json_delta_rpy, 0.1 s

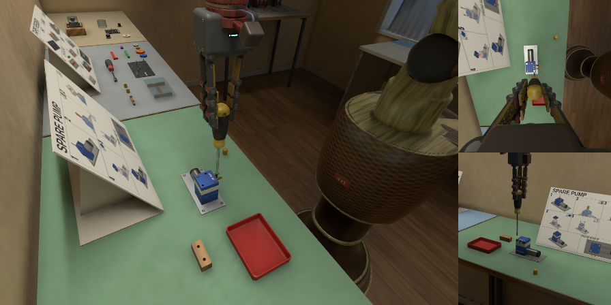R 615 -111 276, 1 1 -100, -100 6 -1, 31. Camera 835 240 533, -44 -62 -66, -85 53 6

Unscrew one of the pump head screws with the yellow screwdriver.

{"arm": {"position": {"x": -0.7, "y": -0.1, "z": 0.4}, "rotation": {"roll": 0.0, "pitch": 0.2, "yaw": -0.2}, "grip": 0.00}}
